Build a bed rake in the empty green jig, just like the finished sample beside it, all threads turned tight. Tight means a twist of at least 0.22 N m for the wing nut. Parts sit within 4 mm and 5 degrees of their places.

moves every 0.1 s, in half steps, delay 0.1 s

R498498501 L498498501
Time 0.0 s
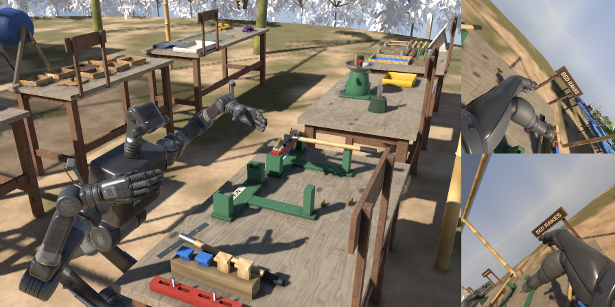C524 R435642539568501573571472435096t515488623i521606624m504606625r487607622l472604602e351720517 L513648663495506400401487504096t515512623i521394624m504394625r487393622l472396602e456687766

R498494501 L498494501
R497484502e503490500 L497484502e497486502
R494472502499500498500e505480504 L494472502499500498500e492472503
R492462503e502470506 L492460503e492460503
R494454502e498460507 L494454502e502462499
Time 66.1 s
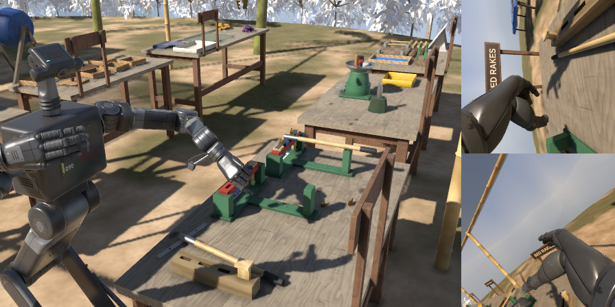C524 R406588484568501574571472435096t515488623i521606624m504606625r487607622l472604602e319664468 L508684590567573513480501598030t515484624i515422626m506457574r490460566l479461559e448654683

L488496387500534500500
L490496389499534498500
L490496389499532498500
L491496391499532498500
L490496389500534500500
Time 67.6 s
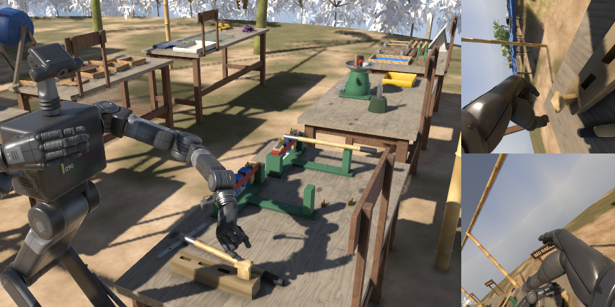C524 R406588484568501574571472435096t515488623i521606624m504606625r487607622l472604602e318664468 L503697519561573468546500589031t515484624i515422626m506457574r490460566l479461559e455658625

L500504503
L498500501
hold
hold
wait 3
L498498504
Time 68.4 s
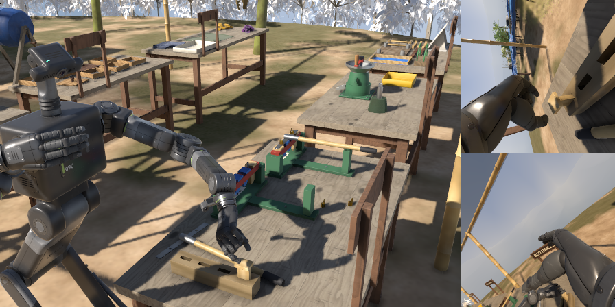C524 R406588484568501574571472435096t515488623i521606624m504606625r487607622l472604602e319664468 L503699519560573468547500588031t515484624i515422626m506457574r490460566l479461559e454660625

L499498506
L499498506
hold
hold
L500518503
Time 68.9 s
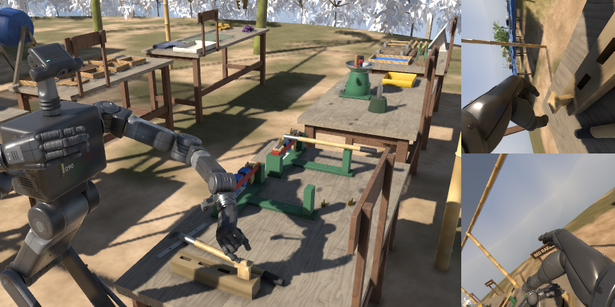C524 R406588484568501574571472435096t515488623i521606624m504606625r487607622l472604602e319664468 L503699520560573468547500588031t515484624i515422626m506457574r490460566l479461559e454660626

L501538504499498498500t501497500i500503500
L499546506t501495500i500508500
L501534504t500495500i499505500
L500518503t500496500i500505500
L500504503t500496500i500504500
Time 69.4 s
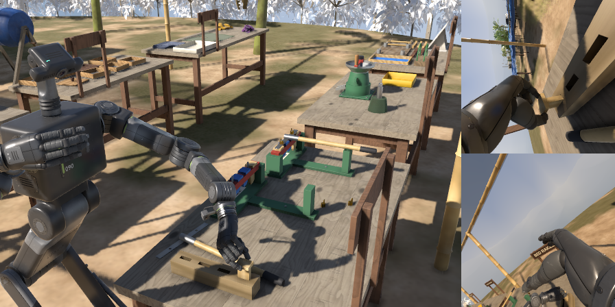C524 R406588484568501574571472435096t515488623i521606624m504606625r487607622l472604602e319664468 L503707520561572468546500589023t515480624i515427626m506457574r490460566l479461559e452664625

Lt500496500
Li500505499
Lt500491498i501511497m500500498r500500498l500499498
Lt501484496i502517495m500500497r500500497l501500497
Lt501483496m500500497r500500497l501499497
L500486503t501482496i502517496m500500497r500500497l501499498
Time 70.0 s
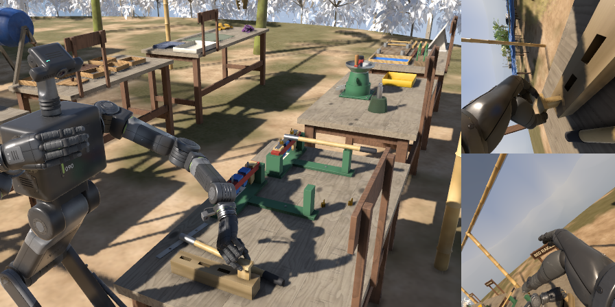C524 R406588484568501574571472435096t515488623i521606624m504606625r487607622l472604602e319664468 L503708520561572468546500589020t515478624i515431625m506457572r490460564l479461558e452664625

L500464503m500500497r500500497l501500498
L500436503m500500497r500500497l500500498
L498416504m500500497r500500497l500500498
L497406512500496500500
L496404531500488500500m500500497r500499497l500499498e523450536
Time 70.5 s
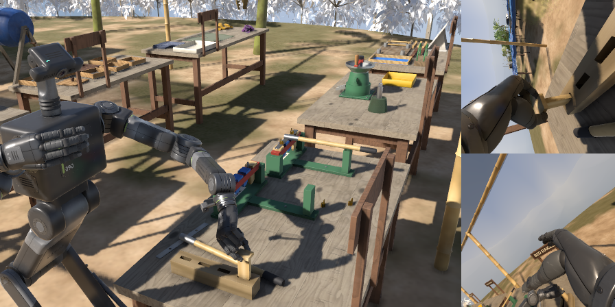C524 R406588484568501574571472435096t515488623i521606624m504606625r487607622l472604602e319664468 L503697520561572468546500589020t515478624i515431625m506457567r490460560l479460554e454660626

L495418555500478500500
L490440579500470500500
L487460591498464501500m500499498r499499499l500499499
L488474595498462501500
L490480594500460503500
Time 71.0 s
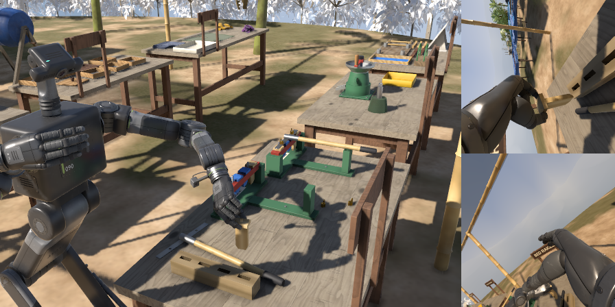C524 R406588484568501574571472435096t515488623i521606624m504606625r487607622l472604602e319664468 L502679535567572481528500596020t515478624i515431625m506456564r490459557l478459552e459651642

L490482594501460502500m500499500r500498499
L488480593500462500500
L490480594500462500500
L491482596501460502500
L491482596501460502500
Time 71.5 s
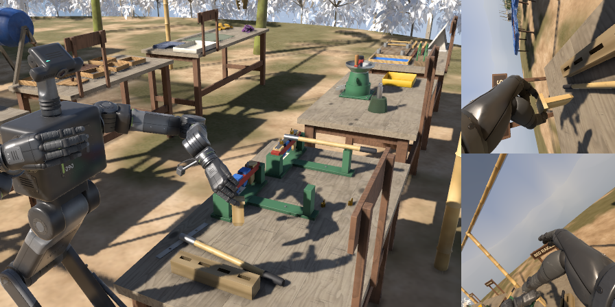C524 R406588484568501574571472435096t515488623i521606624m504606625r487607622l472604602e319664468 L499674560569572503494501600021t515478624i515431625m506455563r490457556l478458551e457652659

L491480596501460502500
L491482596501460502500
L491482596501460502500e489486544
L492482595500462500500e488484543
L492480595500462500500e488480543
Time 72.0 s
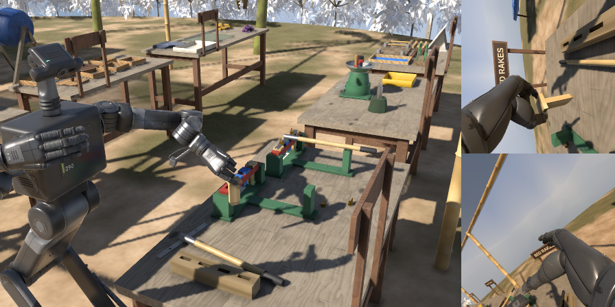C524 R406588484568501574571472435096t515488623i521606624m504606625r487607622l472604602e319664468 L496670585563573527461501592021t515478624i515431625m506455563r490457556l478458551e454650671

L492482597501460502500e486486541
L494482596501460502500e485484539
L492482595501462502500e482490539
L492482595501462502500e481488538
L494482596501460502500e481486538
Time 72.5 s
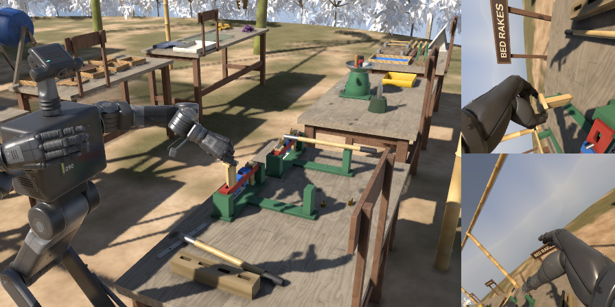C524 R406588484568501574571472435096t515488623i521606624m504606625r487607622l472604602e319664468 L494665609551573546432501574021t515478624i515431625m506455563r490457556l478458551e450646682

L496494592501462502500
L495512585501466502500
L494534568503472500500
L496552544502482499500
L499554521500492500500
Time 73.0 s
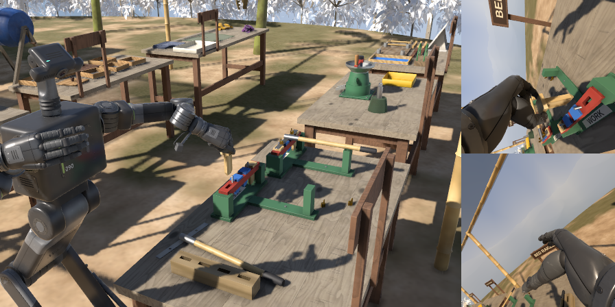C524 R406588484568501574571472435096t515488623i521606624m504606625r487607622l472604602e319664468 L491667632534573559413500550021t515478624i515431625m506455563r490457556l478458551e444644692

L501544507500496500500
L501530502
L500518500
L500508500
hold
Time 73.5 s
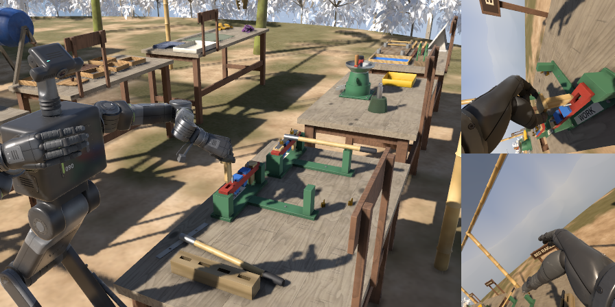C524 R406588484568501574571472435096t515488623i521606624m504606625r487607622l472604602e319664468 L491677634532573561411501546021t515478624i515431625m506455563r490457556l478458551e442648694

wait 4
L502500499
hold
hold
hold
L498508501501502502500
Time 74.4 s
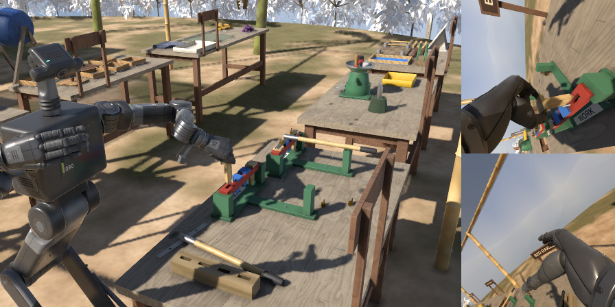C524 R406588484568501574571472435096t515488623i521606624m504606625r487607622l472604602e319664468 L491677634532573561411501546021t515478624i515431625m506455563r490457556l478458551e442648694

L498518501501502504500
L498522501
L500520500
L500524500
L500530500
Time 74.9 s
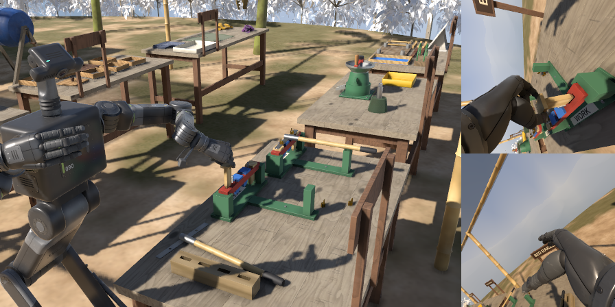C524 R406588484568501574571472435096t515488623i521606624m504606625r487607622l472604602e319664468 L491682634531573561412499547021t515478624i515431625m506455563r490457556l478458551e442649694

L500544500
L500558500
L498568501e496516498
L498566501
L500554500
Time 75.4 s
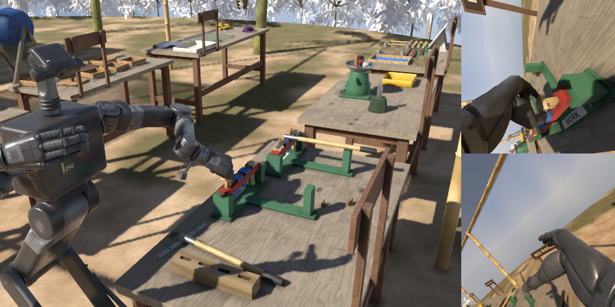C524 R406588484568501574571472435096t515488623i521606624m504606625r487607622l472604602e319664468 L491696634531573561411499546021t515478624i514431625m506455563r490457556l478458551e441653694

L500538500t501486497i502513497
L500520500t501495499i501504499
L500506500t500501500i500499500
L500500500t500501500i500499500
Lt500502500i500499500
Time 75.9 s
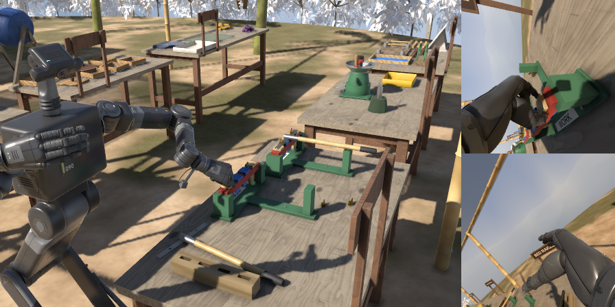C524 R406588484568501574571472435096t515488623i521606624m504606625r487607622l472604602e319664468 L491703634531573561412499547023t514480624i514429625m506455563r490457556l478458551e440656693

Lt500502500i500498500
Lt500505500i500494500m500501502r500501501l500501501
Li500494500m500501505r500501502l500500503
Lt501503500m500500506r500502506l501502505
Lm500500506r500501504l500501503
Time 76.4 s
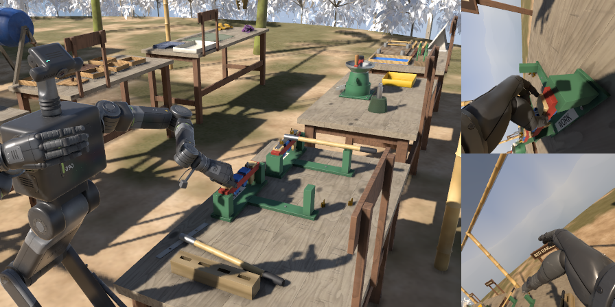C524 R406588484568501574571472435096t515488623i521606624m504606625r487607622l472604602e319664468 L491703634531573561412499547031t514484624i514423625m506456566r490458558l478459553e440656693

L500484500m500500505r500503504l501502503
L500468500i501500500m500501504r500502504l501501503
L500448500m500501503l501501503
L498438501
L500436503r500499501l500500501
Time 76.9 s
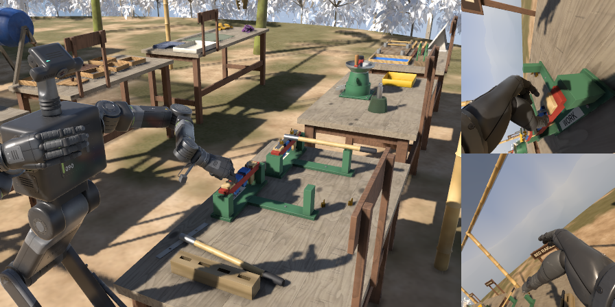C524 R406588484568501574571472435096t515488623i521606624m504606625r487607622l472604602e319664468 L491695634531573561412499547031t515485624i515422625m506457574r490461564l479461559e440654694

L501442502r500499501
L500458500r500499501
L500472500
L500486500
hold
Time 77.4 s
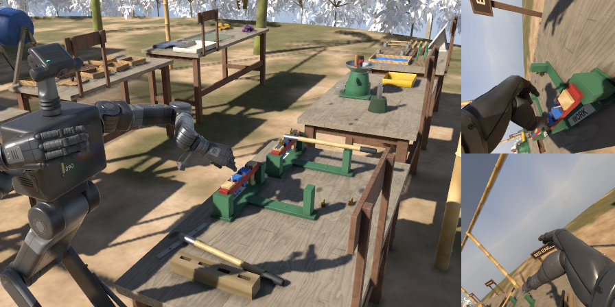C524 R406588484568501574571472435096t515488623i521606624m504606625r487607622l472604602e319664468 L491684634531573561412499547031t515485624i515422625m506457574r490460566l479461559e441650694

L500498500
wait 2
B500501499
B500507496
L501500502 B500515491
B500523485
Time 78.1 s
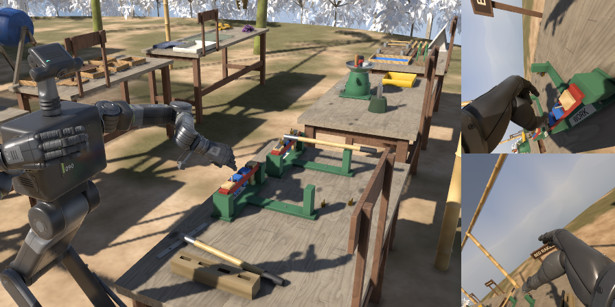C524 R406588484568501573571472435096t515488623i521606624m504606625r487607622l472604602e318664469 L491684634531573561412499547031t515485624i515422625m506457574r490460566l479461559e442650694

B501531480
B501538476
B502545472
B502550467
B502556464
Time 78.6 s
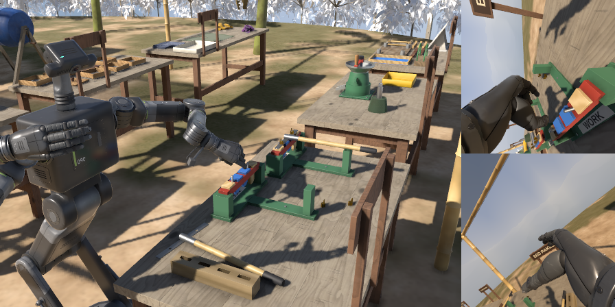C524 R405588496573501568565471430096t515488623i521606624m504606625r487607622l472604602e317664487 L502684639536573558416499554031t515485624i515422625m506457574r490460566l479461559e458650703

B502559462
B503563460
B503565458
B503567457
B503567457
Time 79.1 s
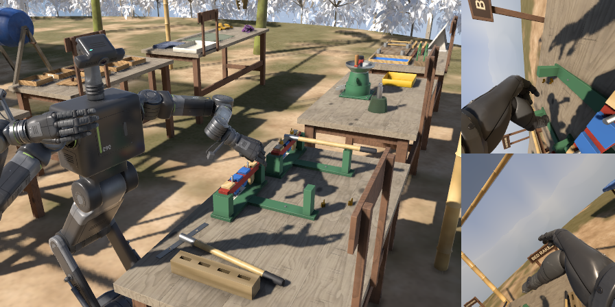C524 R406588518583501556554472421096t515488623i521606624m504606625r487607622l472604602e318664522 L524684645544573552424499565031t515485624i515422625m506457574r490460566l479461559e489650714

B503567457
B503565458
B503562460
B502558463
B502554465
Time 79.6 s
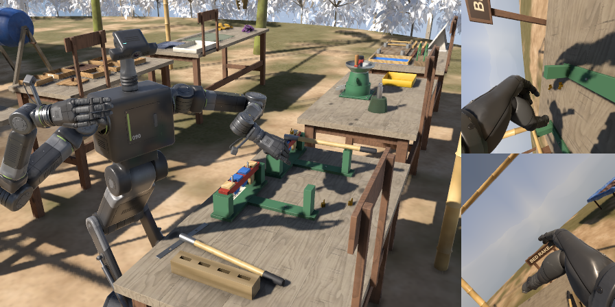C524 R412588541591502542541472413096t515488623i521606624m504606625r487607622l472604602e325664559 L548684648551573544436499577031t515485624i515422625m506457574r490460566l479461559e524650721

B502548469
B501542472
B501535477
B501528482
B500521487
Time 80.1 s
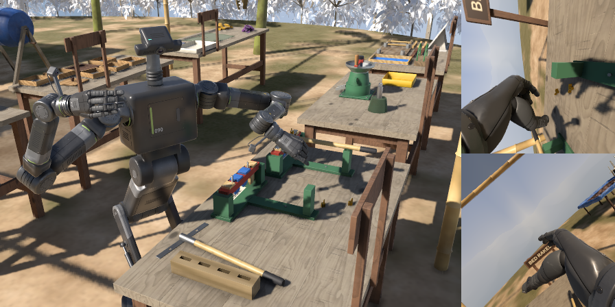C524 R418588557595502532531471409096t515488623i521606624m504606625r487607622l472604602e333664584 L565684647556573538445499583031t515485624i515422625m506457574r490460566l479461559e549650723

B500513492
hold
hold
hold
hold
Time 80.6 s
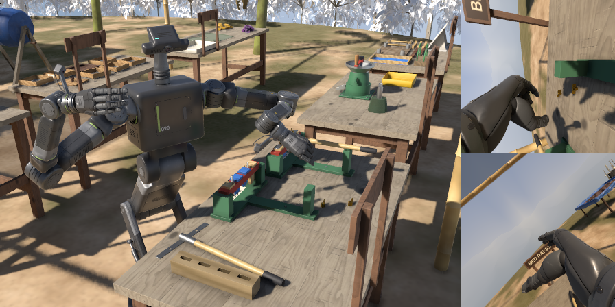C524 R419588560596501529529472408096t515488623i521606624m504606625r487607622l472604602e335664590 L569684647557573537447499585031t515485624i515422625m506457574r490460566l479461559e555650723

hold
hold
hold
hold
hold
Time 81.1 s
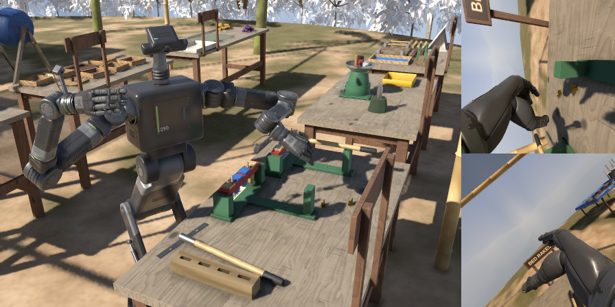C524 R419588560596501529529472408096t515488623i521606624m504606625r487607622l472604602e335664590 L568684647557573537447499585031t515485624i515422625m506457574r490460566l479461559e555650723

L485500484501506504500t500496500i500503500
L469504466500512510500t500495500i500505500
L451506447499520516500t500495500i500505500
L440508435500526520500t500498500
L431508427502528522500t500492499i500508499m500500499r500500499l500500499
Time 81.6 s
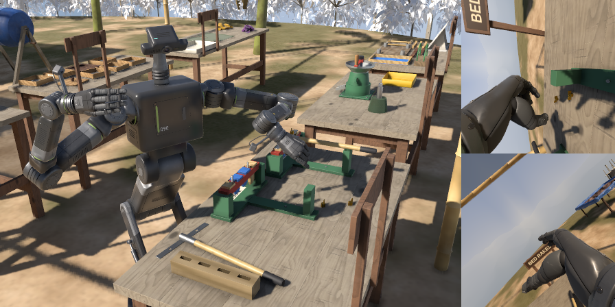C524 R419588560596501529529472408096t515488623i521606624m504606625r487607622l472604602e335664590 L563685640555577533454495589024t515481624i515426625m506457574r490460566l479461559e555652719

L427510422500530523500t500499500i500502500m500499500r500500501l500500501
L426510421500530523500i500499500m500500501r500500501l500500501e495514438
L426510421501530524500e491510433
L427510422501530524500t500501500e489512437
L429510421498532524500e484514437
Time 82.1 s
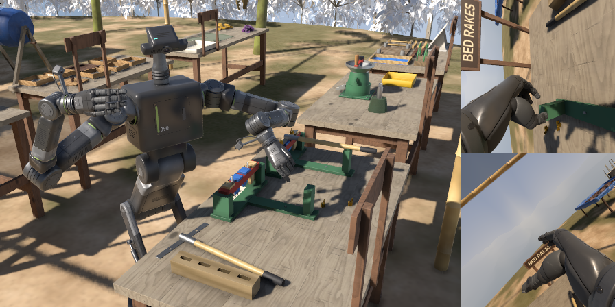C524 R419588560596501529529472408096t515488623i521606624m504606625r487607622l472604602e335664590 L544688620546586521480488597021t515479624i515429625m507457574r490460566l478461560e554656702

L429510421498532524500e481514436
L429510421500530526500
L427510422500530526500
L429510421498530524500
L429510421500530523500
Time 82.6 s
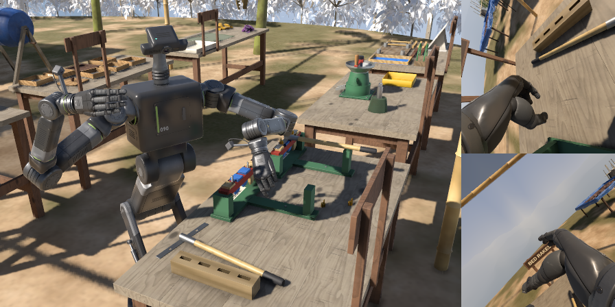C524 R419588559596501529529472408096t515488623i521606624m504606625r487607622l472604602e335664590 L525691599530595510510486599022t515479624i515428625m507457575r490460566l478461560e549659685

L429510421500530523500
L426510421498532524500
L429510421498530524500
L430512423500530526500
L431514424500530523500
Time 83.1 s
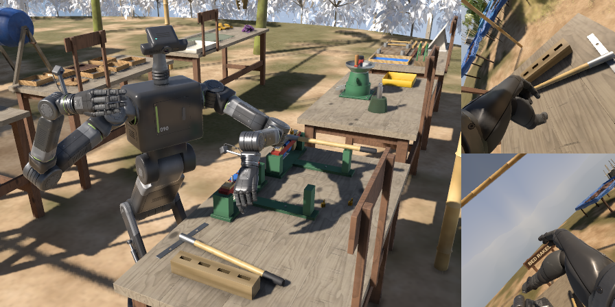C524 R419588559596501529529472408096t515488623i521606624m504606625r487607622l472604602e335664590 L505695577512599505539491592022t515479624i515428625m507457575r490460566l478461560e538662667

L435528429499528521500
L442544436499524518500
L461562457498516514500
L478566479499510508500
L494558495
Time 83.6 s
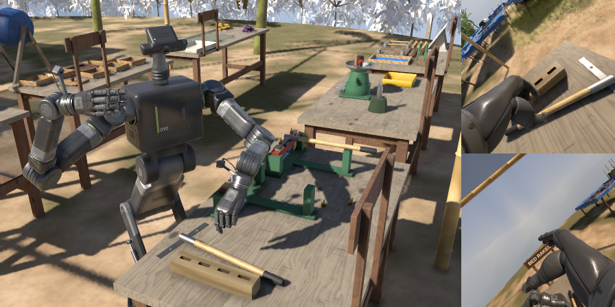C524 R419588559596501529529472408096t515488623i521606624m504606625r487607622l472604602e335664590 L489704560496600505559499581022t515479624i515428625m507457575r490460566l478461560e522665651

L499540498
L501522502
L500510503
hold
hold
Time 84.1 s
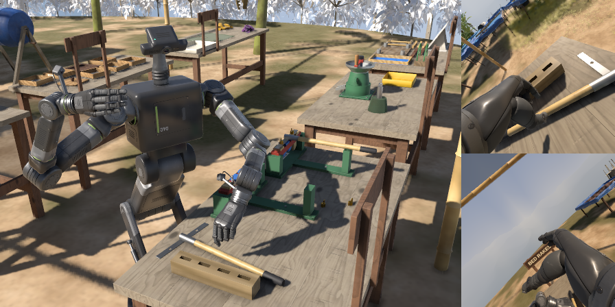C524 R419588559596501529529472408096t515488623i521606624m504606625r487607622l472604602e335664590 L488714558494600505561500580022t515479624i515428625m507457575r490460566l478461560e518669651

hold
hold
hold
L501498504
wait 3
L501518504e498502501
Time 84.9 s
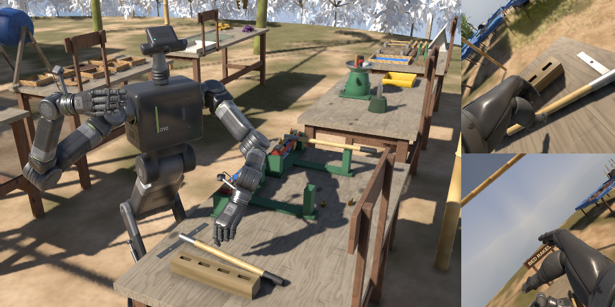C524 R419588559596501529529472408096t515488623i521606624m504606625r487607622l472604602e335664590 L488714559495600505560500580022t515479624i515428625m507457575r490460566l478461560e518669651

L501540504
L501556504
L498556504498500501500t500497500i500502500
L500546503t500495500i500504500
L501534504i500504500
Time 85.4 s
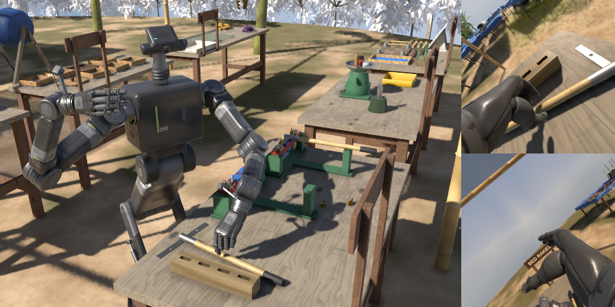C524 R419588559596501529529472408096t515488623i521606624m504606625r487607622l472604602e335664590 L488724559494600505561500580021t515478624i515429625m507457575r490460566l478461560e516672651

L501516502t500496500i500505500
Lt500496500i500504500
Lt500496500i500505500
Lt500496500i500505500
Lt500496500i499500500
